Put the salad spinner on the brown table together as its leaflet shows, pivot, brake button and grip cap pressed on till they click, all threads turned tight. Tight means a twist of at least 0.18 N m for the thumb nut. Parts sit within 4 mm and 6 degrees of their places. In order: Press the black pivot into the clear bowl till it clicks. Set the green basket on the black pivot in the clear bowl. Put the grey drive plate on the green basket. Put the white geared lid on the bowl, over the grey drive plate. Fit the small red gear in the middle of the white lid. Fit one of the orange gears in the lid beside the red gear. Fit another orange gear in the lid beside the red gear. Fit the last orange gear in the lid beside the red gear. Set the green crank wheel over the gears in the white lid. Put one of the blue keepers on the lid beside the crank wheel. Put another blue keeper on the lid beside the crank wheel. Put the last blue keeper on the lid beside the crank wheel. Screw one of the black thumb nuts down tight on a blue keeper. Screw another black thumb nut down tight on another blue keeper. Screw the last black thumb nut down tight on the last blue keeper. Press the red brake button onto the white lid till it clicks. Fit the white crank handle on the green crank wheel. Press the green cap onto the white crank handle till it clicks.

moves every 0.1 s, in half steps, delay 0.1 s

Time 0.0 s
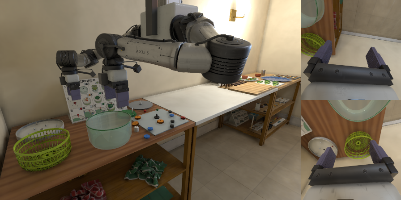C519 R405561437500600500557500418094e398522518 L470548381500600500557500418094e547511356

hold
R500496500 L500496500
R500484500e500484500 L500484500e500484500
R500470500e500468500 L500470500e500468500
R500456498e500458500 L500458498e500458500
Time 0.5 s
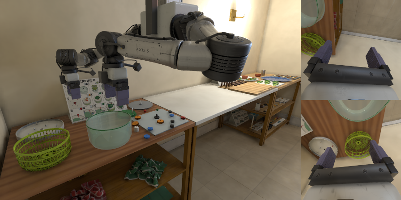C519 R405557437500600500557500418094e398518518 L470545381500600500557500418094e547508356

R500448500e500456498 L500448500e498456498
R500448500e498454498 L500448500e498456498
R500460500e500460500 L500460500e500460500
R500462500e500460500 L500462500e500460500
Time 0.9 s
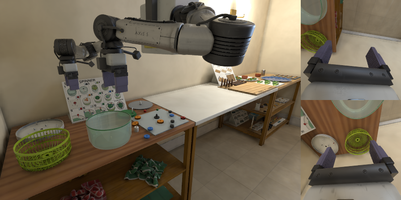C519 R405546437500600500557500418094e398509518 L470534381500600500557500418094e547499356

R500460500e500460500 L500460502e500460500
R500460500e500460500 L500460500e500462500
R500466500e502462500 L500464500e500462500
R500462500e500460500 L500460500e500460500
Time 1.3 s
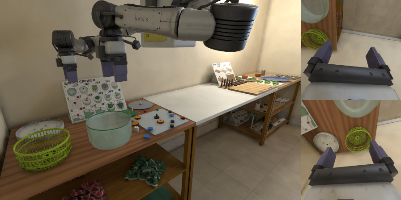C519 R405538437500600500557500418094e398500518 L470525381500600500557500418094e547490356

R500460500e500462500 L500462500e500460500
R500464500e500464500 L500466500e500462500
R500476500e502468502 L500476500e502468502
L500488500e500482502
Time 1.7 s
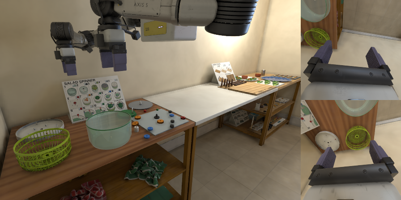C519 R405531437500600500557500418094e398492518 L470518381500600500557500418094e547482356

hold
hold
hold
R500496500
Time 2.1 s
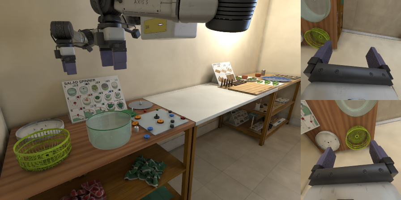C519 R405531437500600500557500418094e398492518 L470518381500600500557500418094e547481356

hold
B500500506
R500500500 B500500516
B500500528
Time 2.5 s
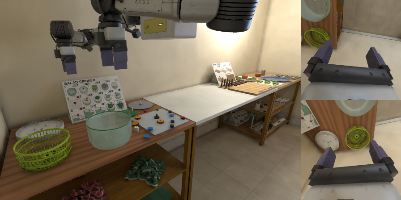C519 R406531435500600500559500419094e398492516 L472518380500600500559500419094e550481357

B500500539
B500500549
B500500557
B500500564
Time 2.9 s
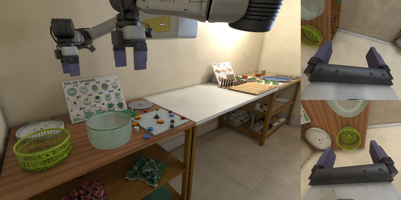C519 R417531419500600500570500428094e397492498 L490518374500600500570500428094e570481362

B500500571
B500500576
B500500578
B500500578
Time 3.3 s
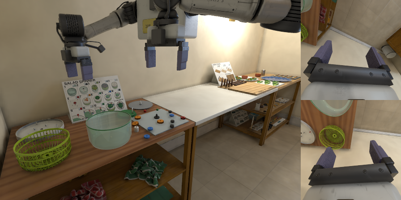C519 R437531398500600500584500445094e400492470 L518518370500600500584500446094e599481376

B500500578
B500500575
B500500571
B500500565
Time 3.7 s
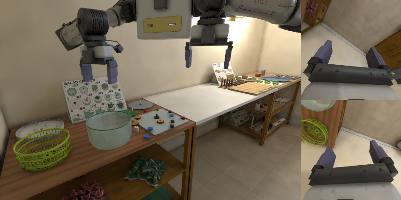C519 R466531380500600500595500468094e410492443 L551518373500600500595500468094e626481397

B500500557
B500500549
B500500539
B500500528
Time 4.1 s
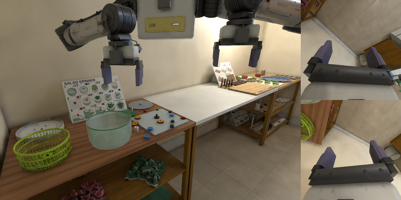C519 R483531373500600500598500481094e420492427 L568518378500600500598500482094e640481413

B500500517
hold
hold
hold
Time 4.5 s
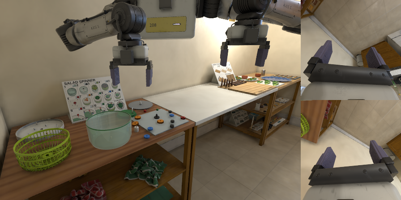C519 R485531372500600500599500483094e422492424 L571518379500600500599500484094e642481417

hold
hold
R503512521500500500460
R507526546503500499460
R510542570503500499460
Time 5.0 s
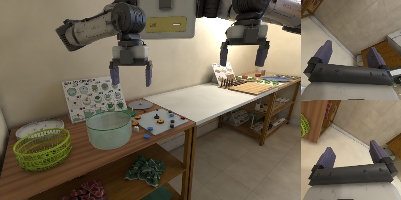C519 R486534377500600501599500483094e421494426 L570518379500600500599500483094e642481417

R513550584503500499500
R515554592506500499500
R516556593506500499460
R516556593506500499460
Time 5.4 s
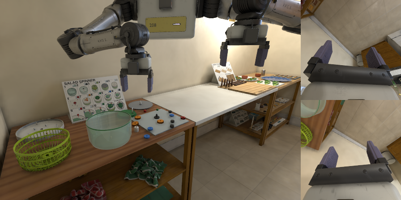C519 R489543393501600503599500483071e417503434 L571518379500600500599500483094e642481417

R515556595506500499466e489536538
R513554594e490534537
R515554592504500501500
R516556593506500499500
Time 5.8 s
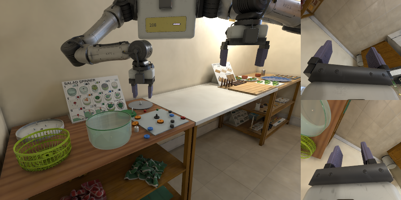C519 R492555414501600506599500483043e415512442 L571518379500600500599500484094e642482417

R516556593506500499500
R513554594
R513554594504500498500
R515554595506500499500e503534546
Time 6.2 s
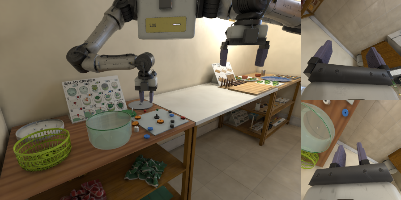C519 R495567434502600509599500483032e415520453 L571518379500600500599500484094e642481417

R516554593e507532543
R517554592504500501500e509534547
R515556595506500499500e508534552
R515556595506500499500e510532553
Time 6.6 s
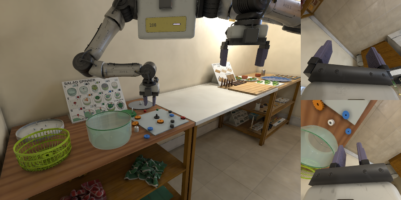C519 R499579455502599512599500483032e417528463 L571518379500600500599500484094e642481417

R515554592504500498500e510530553
R516554593504502498500e513530552
R513554594e514528553
R515552592504500501500e517526553
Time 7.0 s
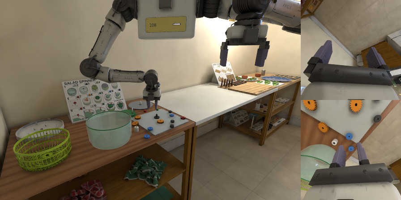C519 R502593478503599515598500482032e420534474 L571518379500600500599500484094e642481417

R516554593506500499500e519524554
R515554595e519522554
R513552591503500499500e521520551
R512546578504500498500e520516545
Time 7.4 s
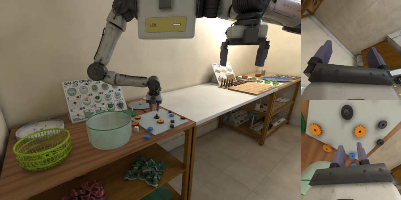C519 R505605498503598518598500482032e425539486 L571518379500600500599500483094e642481417

R512536564504500498500e518512537
R507526546
R504516529
R501508513
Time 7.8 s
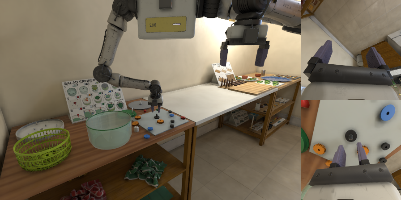C519 R507611509504598520598500482032e428541492 L571518379500600500599500483094e642481417

hold
hold
hold
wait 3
R504514508502500501500
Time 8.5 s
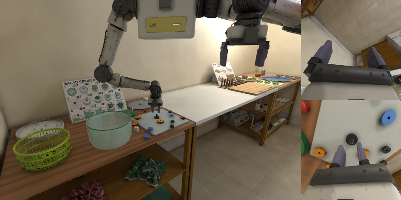C519 R507611509504598520598500482032e428541492 L571518379500600500599500483094e642481417

R507530514
R508538513
R503538507
R500532500
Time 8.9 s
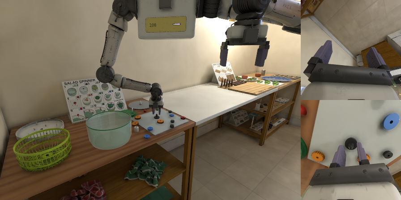C519 R508618511503598521598500482032e431543494 L571518379500600500599500484094e642481417

R498520499e509502494
R500510500
hold
R500500500
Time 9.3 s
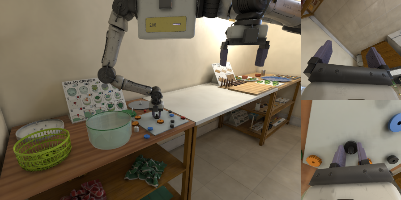C519 R508621511503598521598500482032e433543494 L571518379500600500599500483094e642481417

R500498500500500500468
hold
R500500500
hold
hold
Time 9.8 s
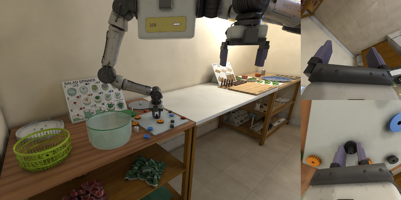C519 R508621511503598521598500482022e432543494 L571518379500600500599500483094e642481417

hold
hold
hold
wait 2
R497478498
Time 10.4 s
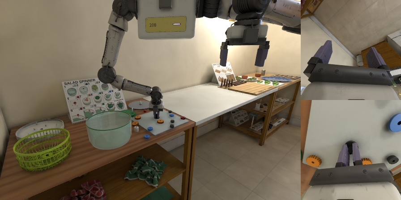C519 R508621511503598521598500482013e432543494 L571518379500600500599500484094e642481417

R493454493
R477438477
R461434461e446476473
R447438447
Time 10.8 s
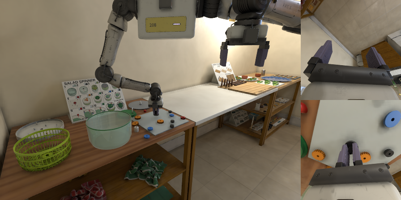C519 R505611508504598521598500482013e424540491 L571518379500600500599500483094e642481417

R440442439
R437446440
R435448439
R435452436e438448467
